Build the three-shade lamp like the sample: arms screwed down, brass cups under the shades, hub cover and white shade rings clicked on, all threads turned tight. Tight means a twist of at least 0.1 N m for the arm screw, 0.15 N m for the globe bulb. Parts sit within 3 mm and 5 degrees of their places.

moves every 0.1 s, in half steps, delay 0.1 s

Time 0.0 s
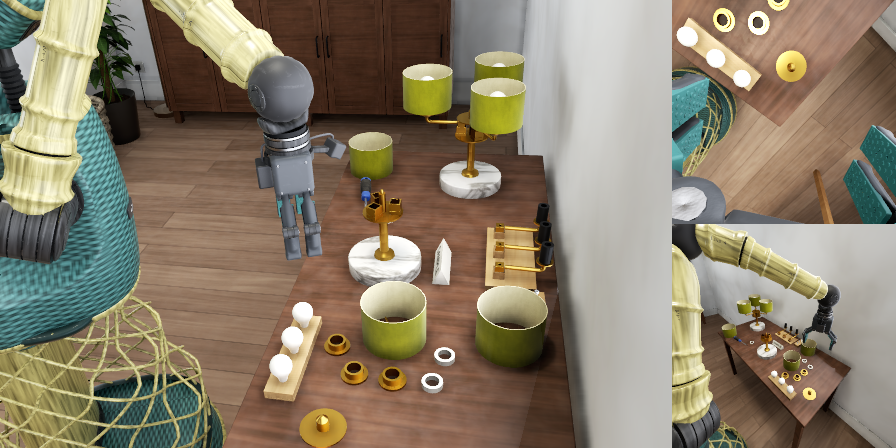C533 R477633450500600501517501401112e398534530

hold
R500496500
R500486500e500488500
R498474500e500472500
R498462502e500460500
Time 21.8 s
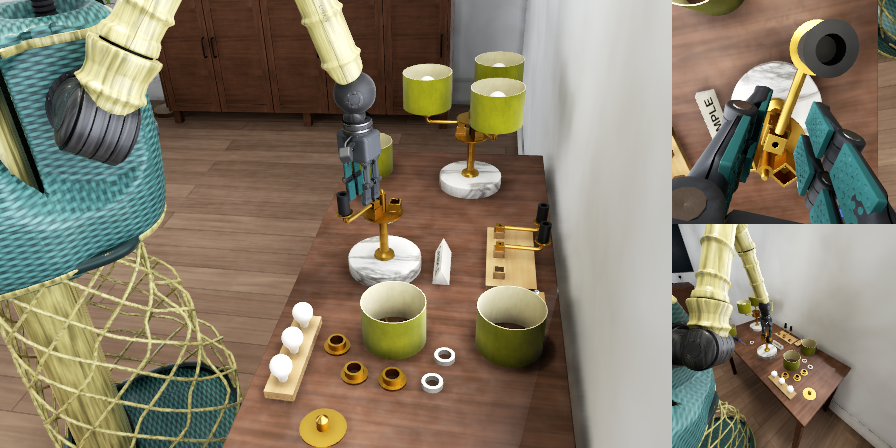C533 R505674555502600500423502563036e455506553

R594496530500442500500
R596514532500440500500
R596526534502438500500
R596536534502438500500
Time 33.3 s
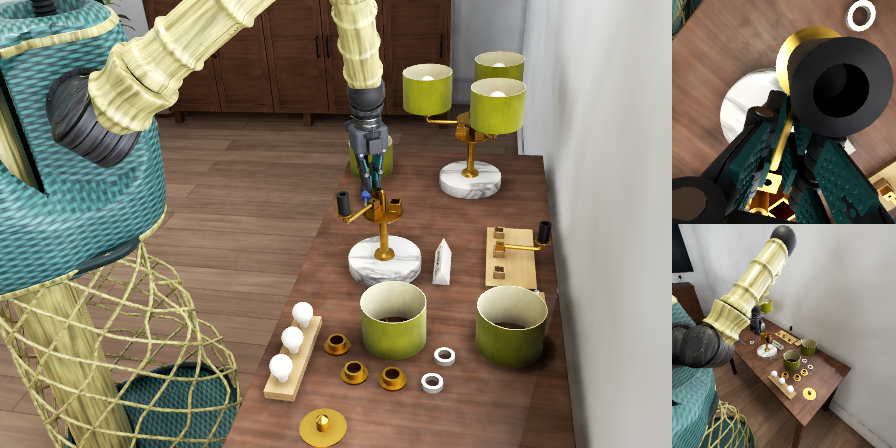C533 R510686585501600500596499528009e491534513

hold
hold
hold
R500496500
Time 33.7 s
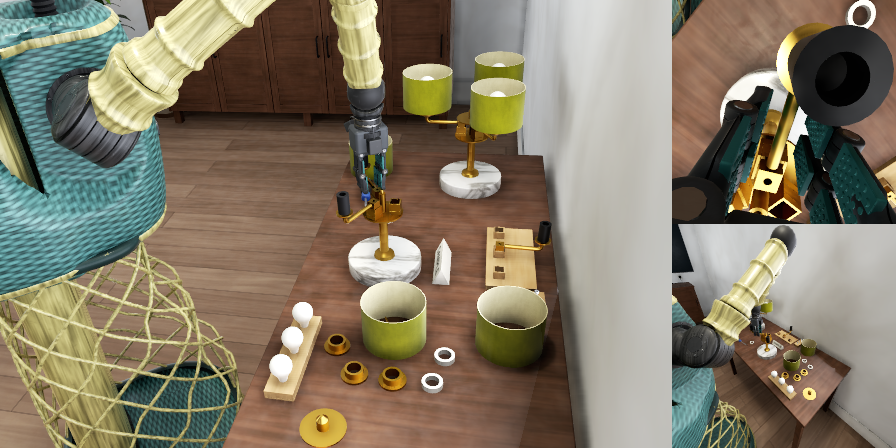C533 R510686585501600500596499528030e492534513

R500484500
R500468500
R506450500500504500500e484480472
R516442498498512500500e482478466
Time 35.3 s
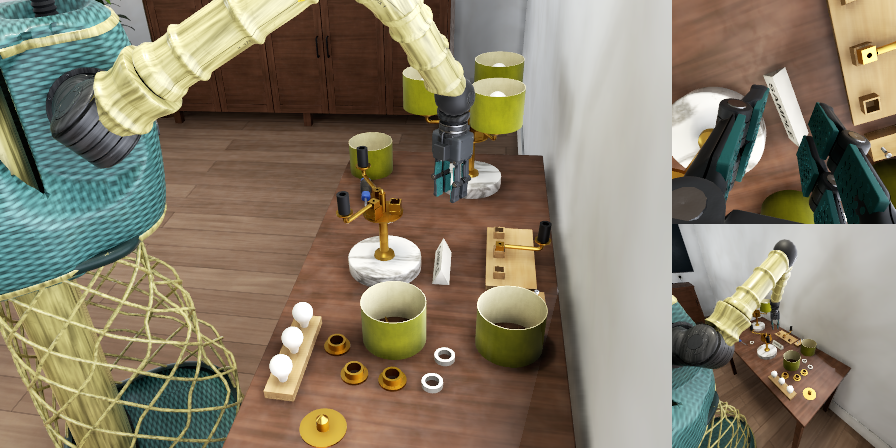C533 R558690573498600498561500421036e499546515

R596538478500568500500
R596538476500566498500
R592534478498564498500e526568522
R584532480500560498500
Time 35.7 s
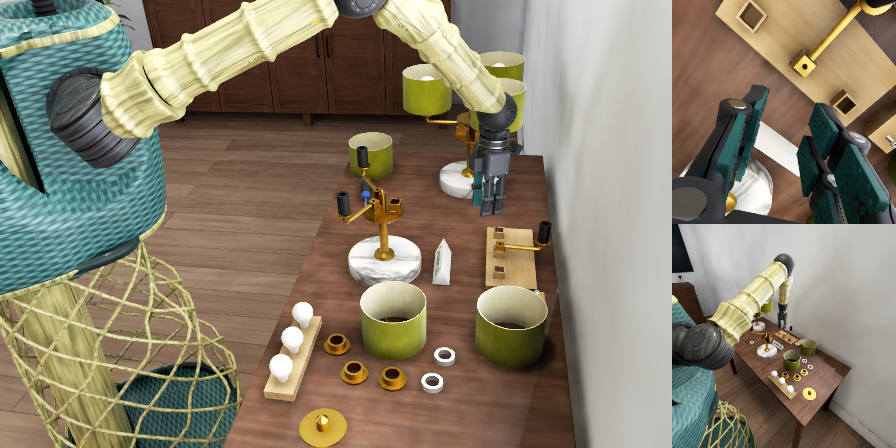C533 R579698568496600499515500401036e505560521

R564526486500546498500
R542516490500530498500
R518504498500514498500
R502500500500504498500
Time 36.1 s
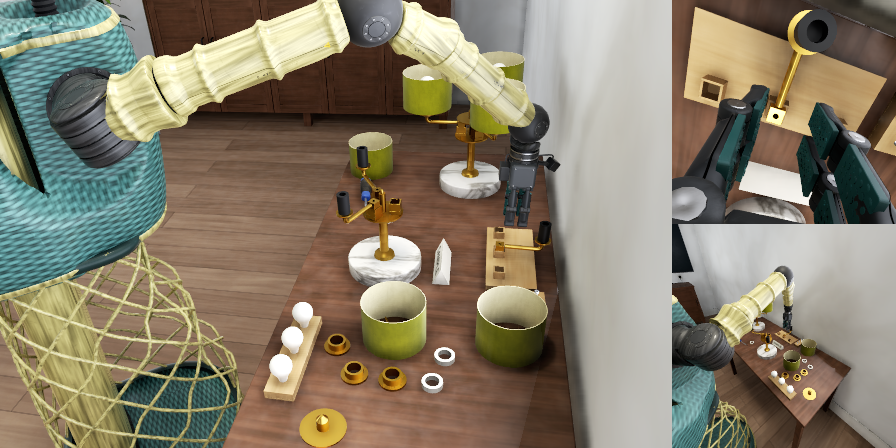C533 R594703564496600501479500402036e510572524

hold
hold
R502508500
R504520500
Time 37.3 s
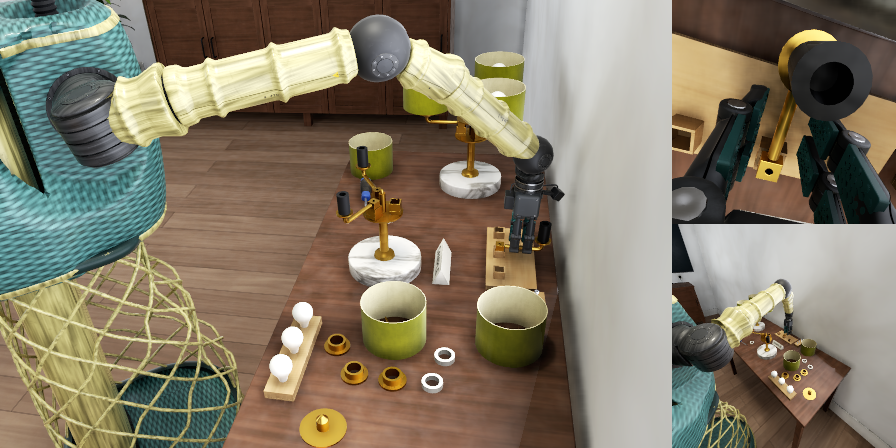C533 R597723564497600501478500403036e513589527

hold
hold
R498498500500500500464
R498500500
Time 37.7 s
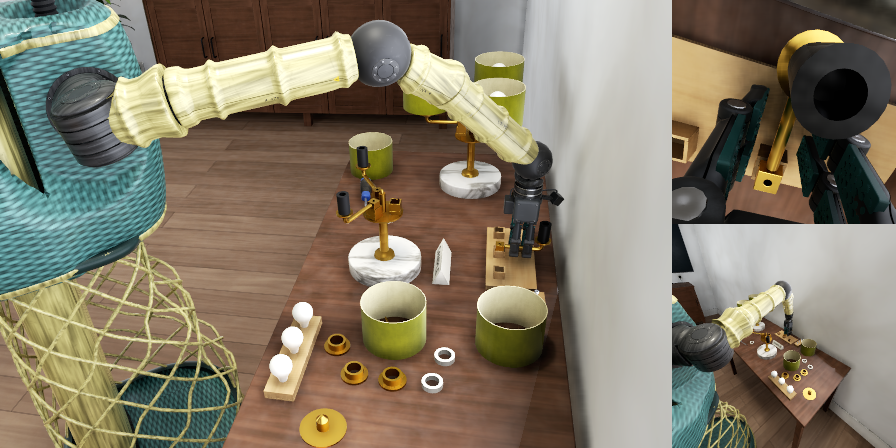C533 R597725564497600501478501403036e513591527

hold
hold
hold
hold
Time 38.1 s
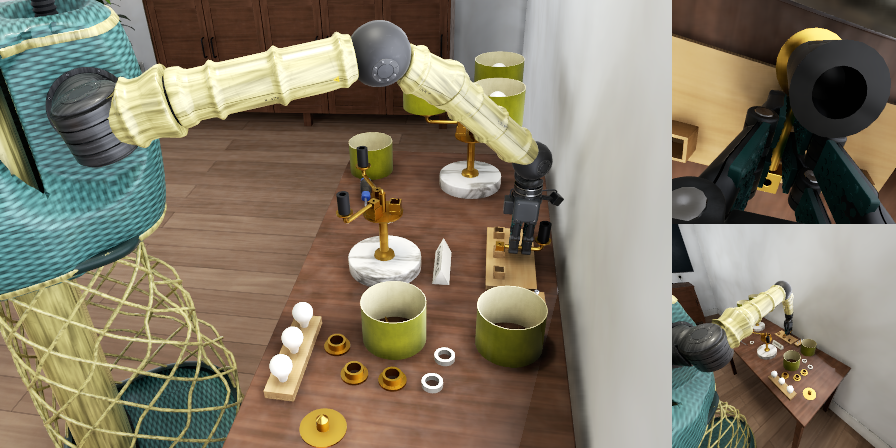C533 R597725564497600501478501403009e513591527

hold
R500494500
R500488500
R500474502
R500462502
R498454500e496468490
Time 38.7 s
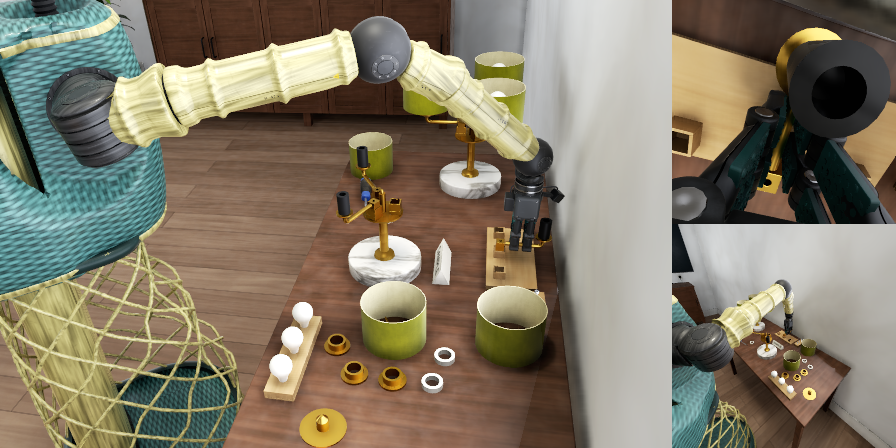C533 R597722564497600502478501403009e513589527

R498454500e496468488
R498462500
R500472502
R498488502
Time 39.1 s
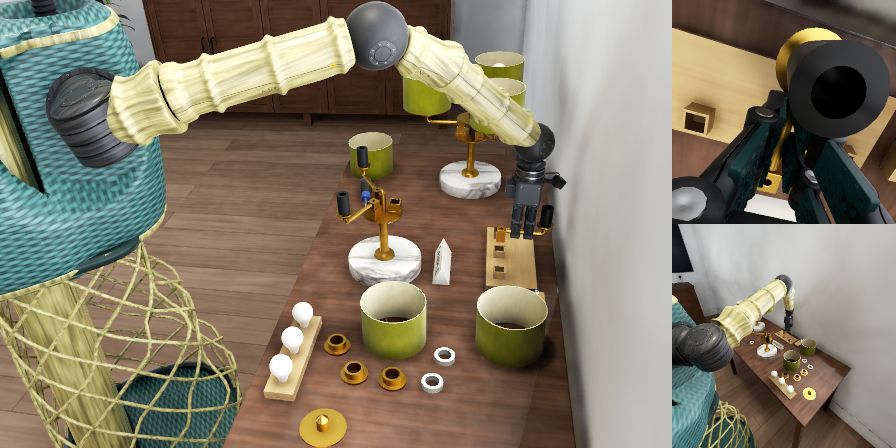C533 R597714564497600502478501403009e512582525

R500494502
hold
hold
R484488500
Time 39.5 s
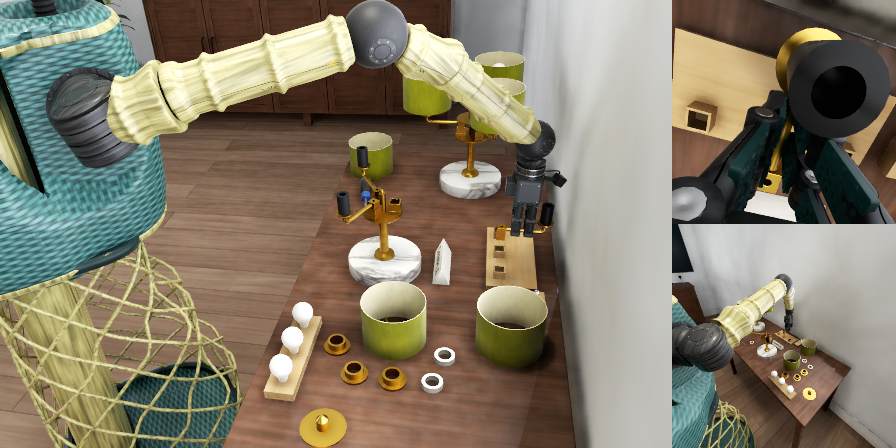C533 R597713564497600502478501403009e512581525

R466476498
R444458494
R422446492
R410436492498500500500
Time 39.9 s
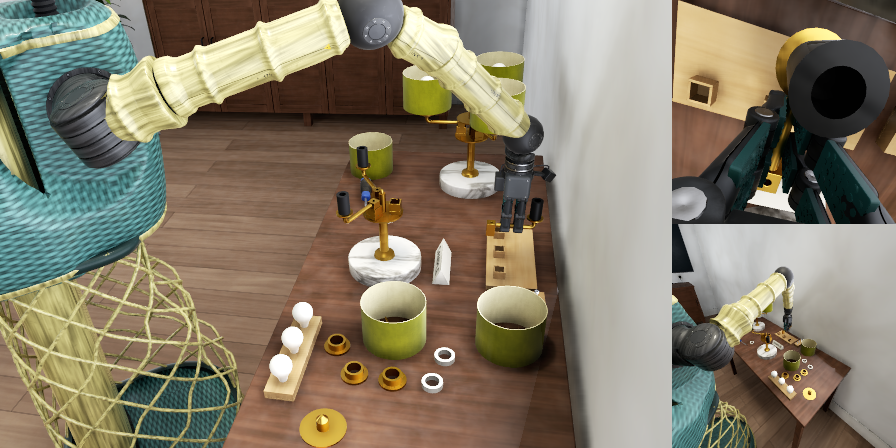C533 R589707563497600502478501403009e510572523

R408434490498500500500e460398482
R406434490e456402482
R406436490e452406486
R406436490498500500500e448410490
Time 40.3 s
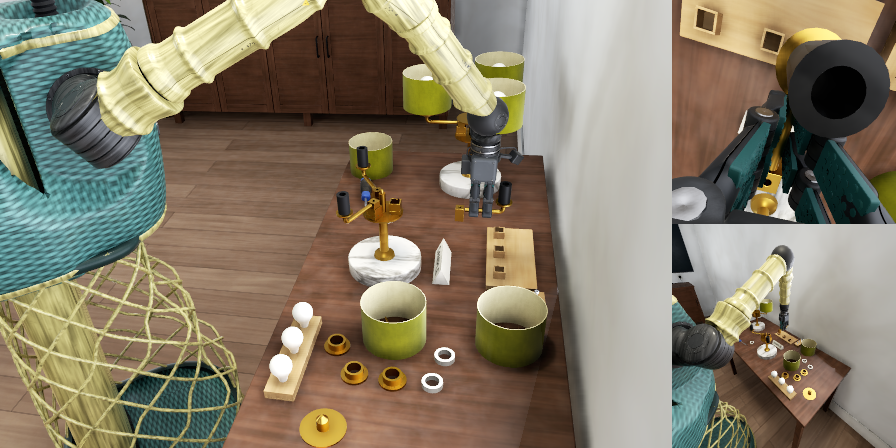C533 R569694561498600501478501403009e501550520

R406436492
R406436492
R408436492
R408438492498502500500
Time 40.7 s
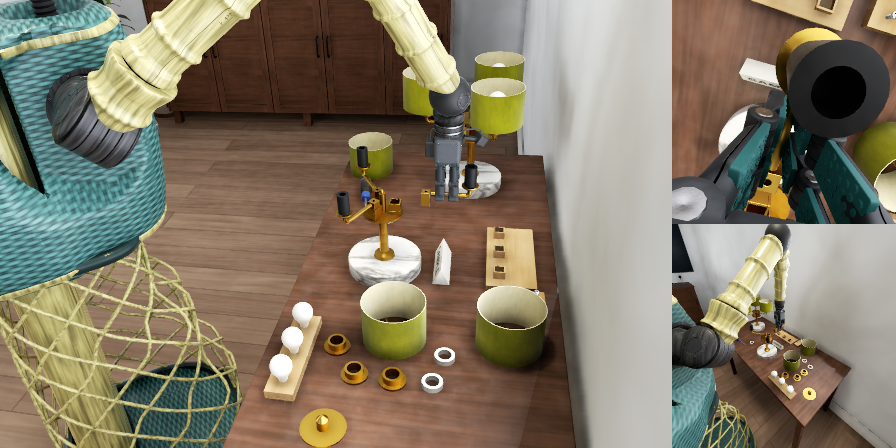C533 R549681559499600501478501402009e489531518

R408442490
R414456492e446442490
R424472492
R450492496
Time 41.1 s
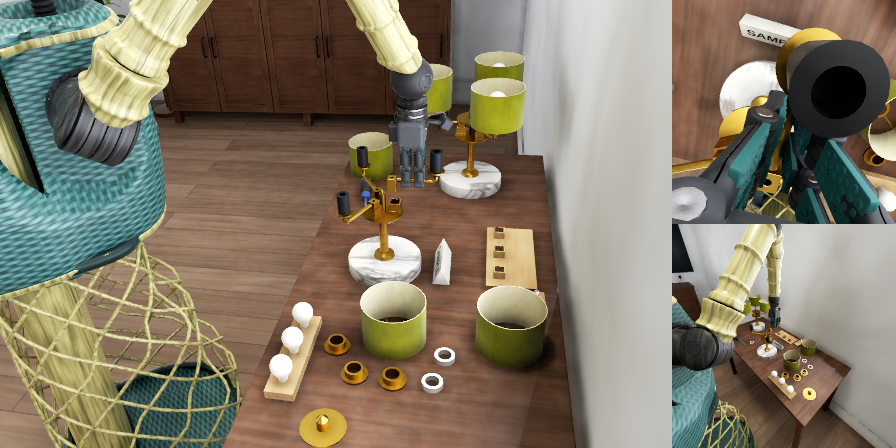C533 R530670557500600500477500403009e475515517

R474504498
R490506500
R496502500
hold
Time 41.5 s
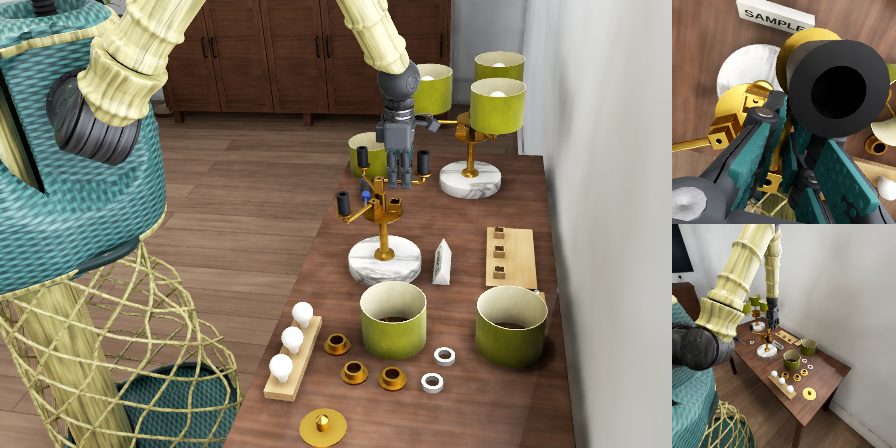C533 R525671557499600500477500403009e472512517

hold
R506500506
R516502512500500498500
R528506518
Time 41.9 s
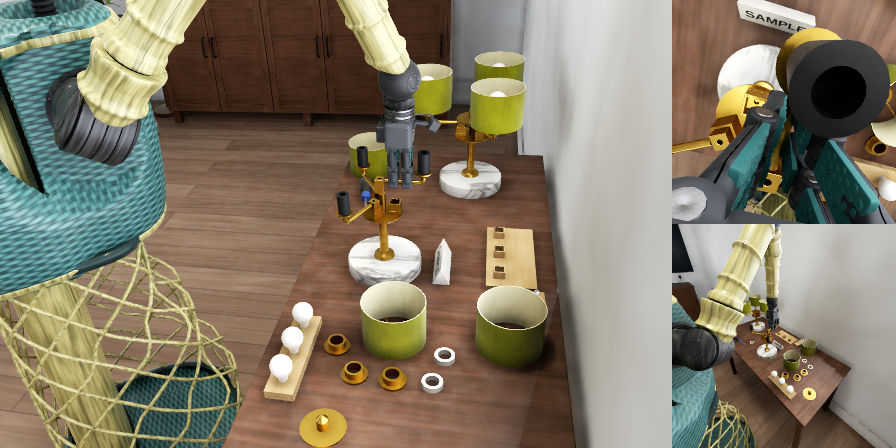C533 R525671557499600500477500403009e473512518

R534510524
R532516522
R526520516
R516524510
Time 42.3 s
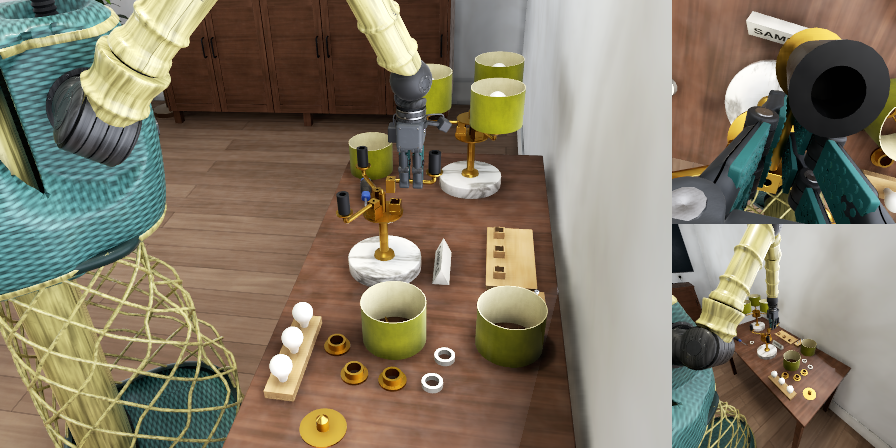C533 R532674562499600500477500403009e477516521

R506526506
R500522502
R498512500
R498504500
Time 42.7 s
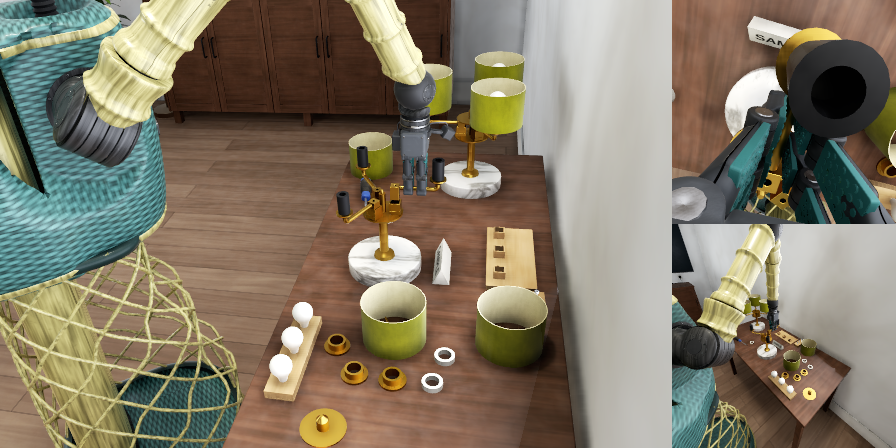C533 R534679563500600500477500403009e480521524

hold
hold
R500500500
R500502500
R500508500
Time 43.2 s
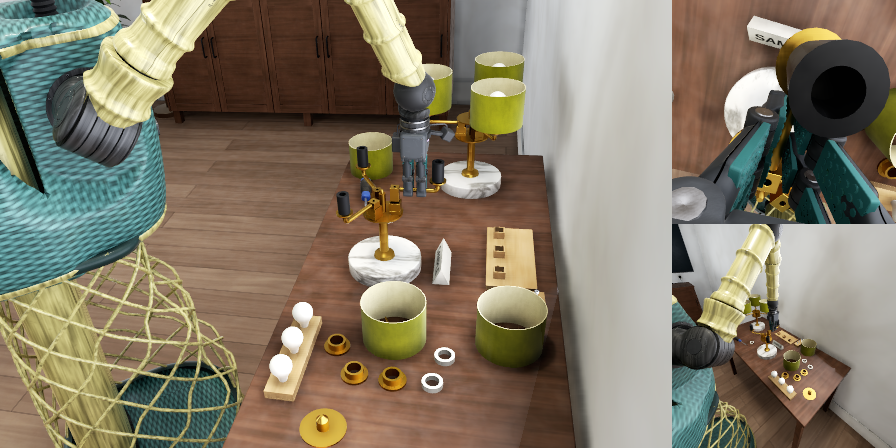C533 R534680562500600500477500403009e481521524

R498512500
R498508500
hold
hold
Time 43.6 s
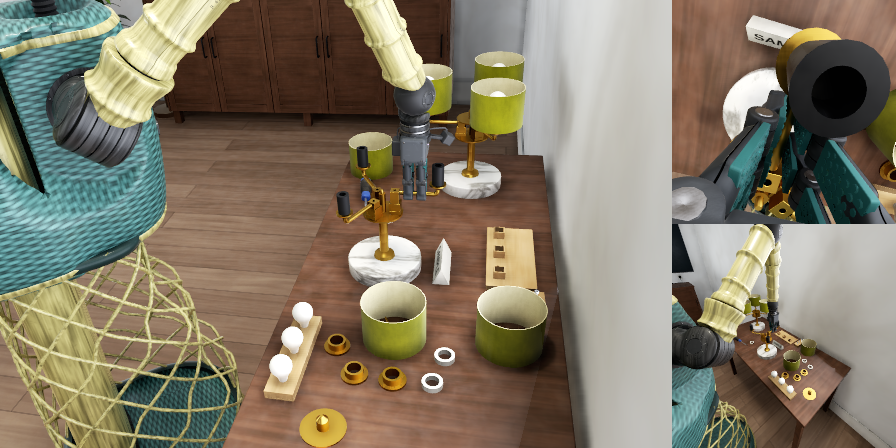C533 R534682562500600500477500403009e482522525

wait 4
R500498498
hold
hold
R498502500
R498506500
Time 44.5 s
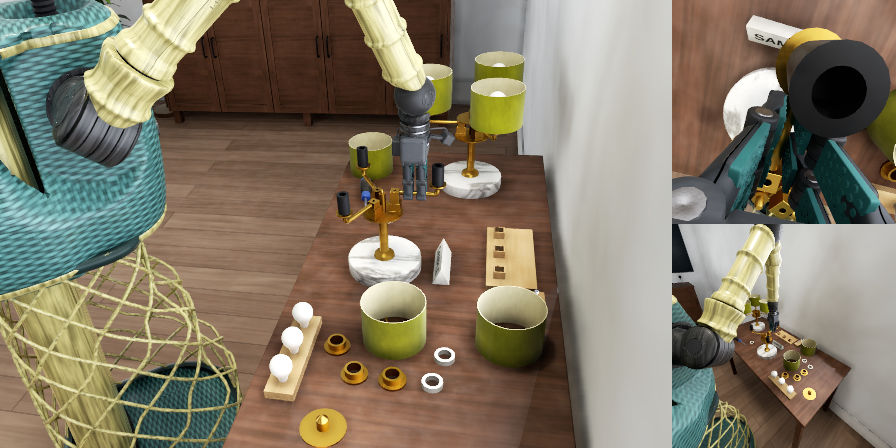C533 R534682562500600500477500403009e482522524

R500512498
R500516498
R498514498
R498510500
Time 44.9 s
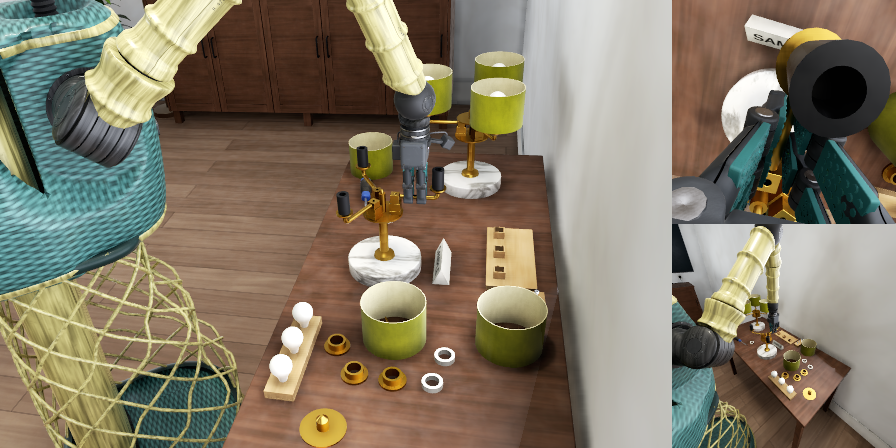C533 R534685562500600501477500403009e483524525

hold
hold
hold
R500498498500498500521
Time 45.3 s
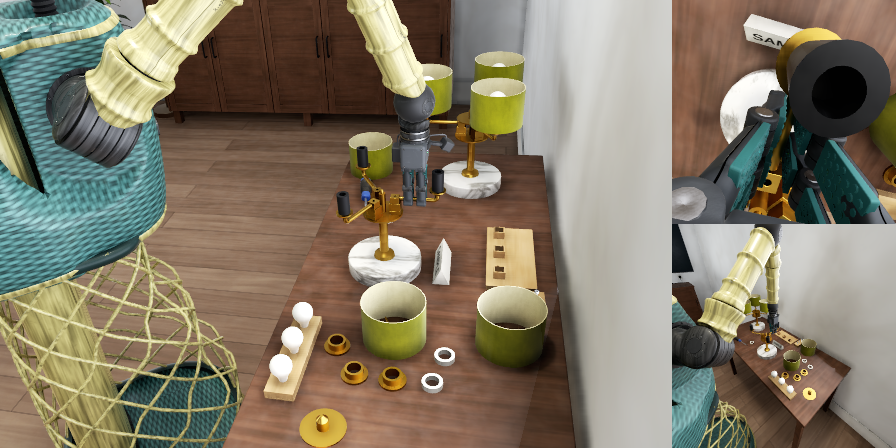C533 R534686562500600500477500403009e484525526

hold
hold
R498500502
R498492502e498496492
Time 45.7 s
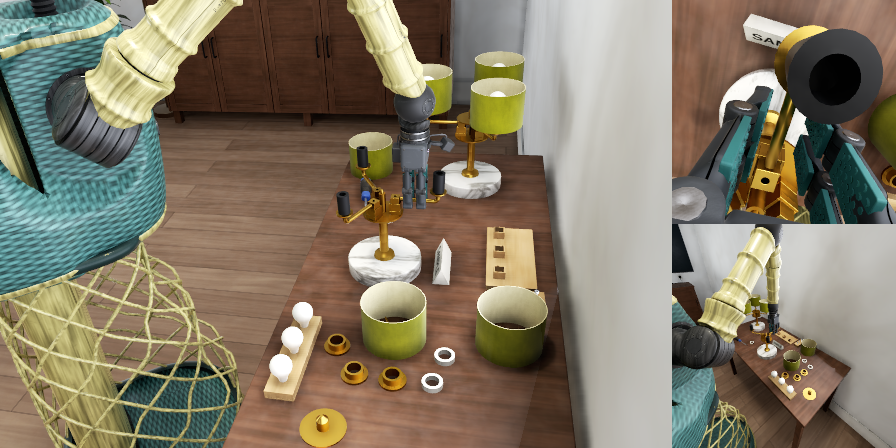C533 R534686562500600500478500403030e484525526

R500476500
R500450500
R498422500
R500404500
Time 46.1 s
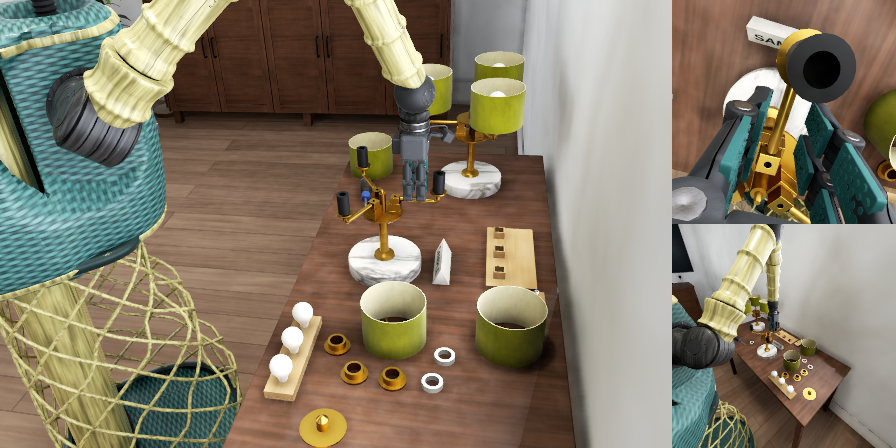C533 R534678562500600500478500403030e481521523

R504402498500498500500e454452458
R520420488500488500500e472472448
R540448476500472500500e496498438
R562478464500456502490e524524428
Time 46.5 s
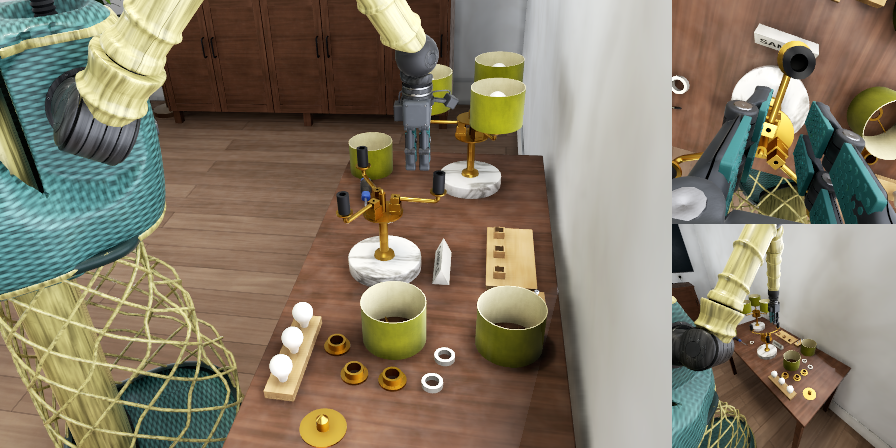C533 R536659560501600500484501401030e472512514

R576502454498444502500e544548422
R582522450498442500500
R576538454500444500500
R570552458500448498500
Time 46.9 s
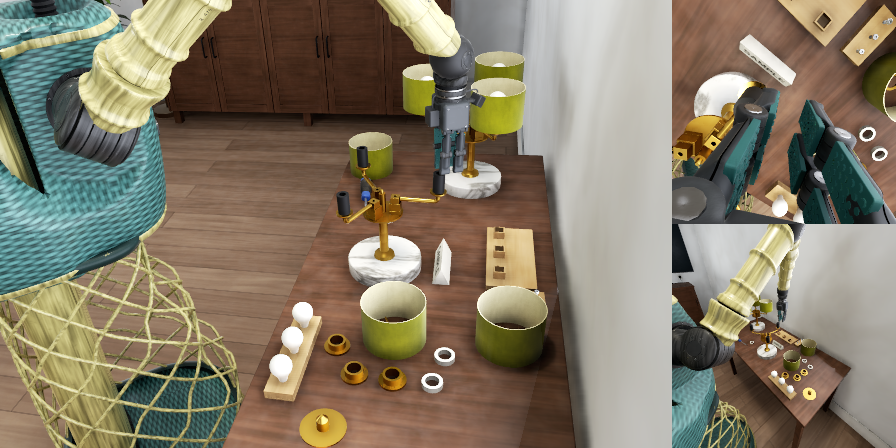C533 R553660550500600500524500403020e480521498

R568566460500450498500
R566574462500450498500
R566576460500452498500
R566576460500452498500e546590466
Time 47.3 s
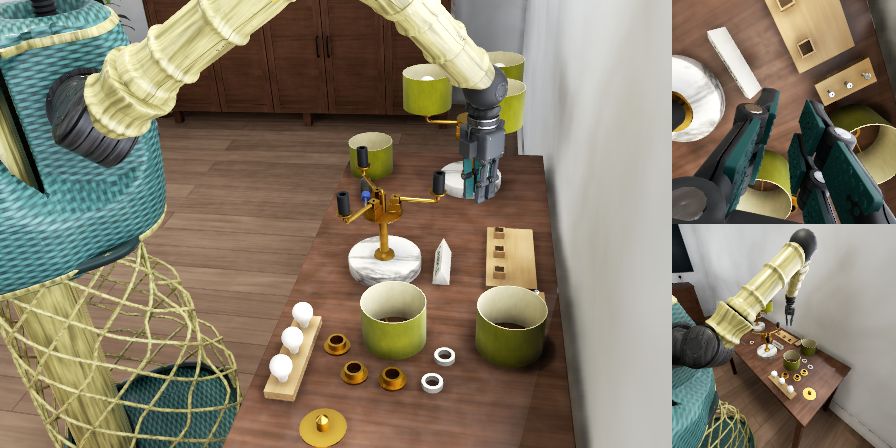C533 R568675541500600500559500419020e491537489

R566576462500452498500
R566576462500452498500
R566574462500452498500
R564574464500452498500
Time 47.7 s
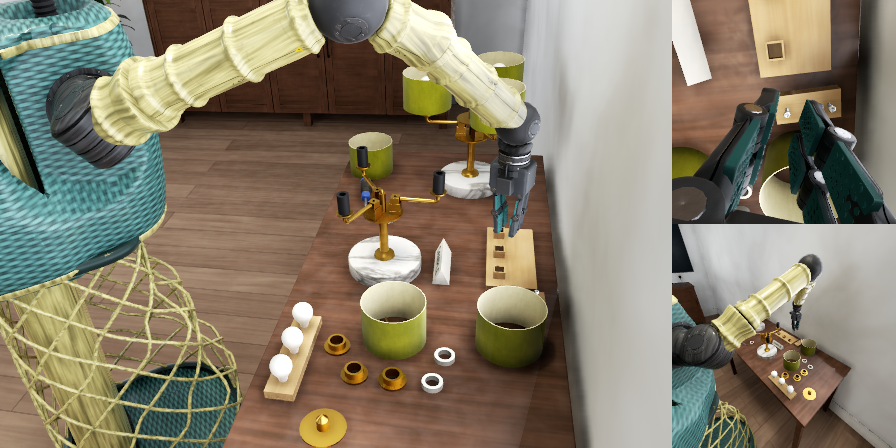C533 R582691532500600500583500445020e501557483

R562572464500454498500
R552560470500462498500
R538542480502472498500
R520524492502484498500
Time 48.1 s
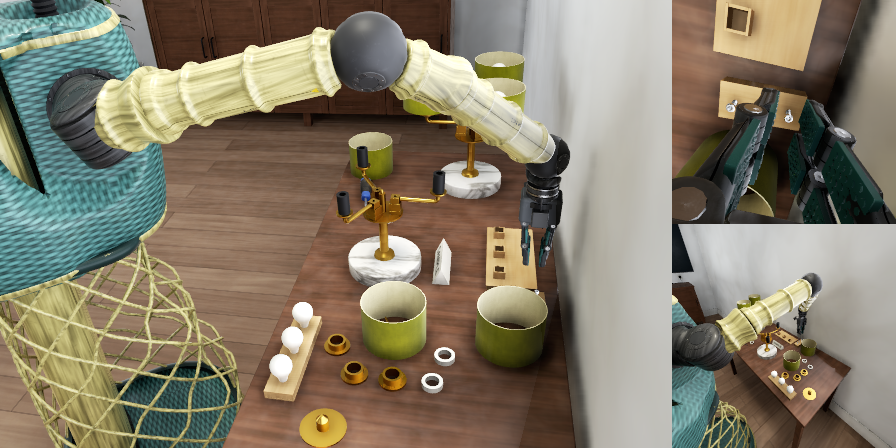C533 R595705524499600500596500473020e507575481

R506508500500494498500
hold
hold
hold
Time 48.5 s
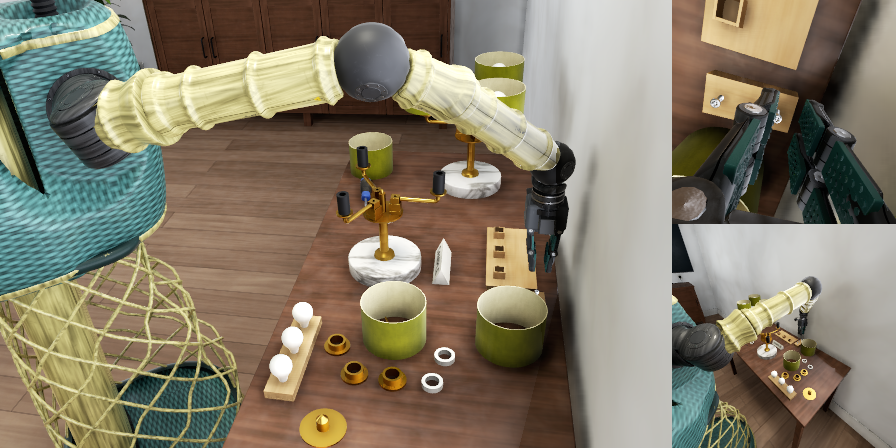C533 R597707523500600500597500477020e508580481

hold
hold
R498498504
hold
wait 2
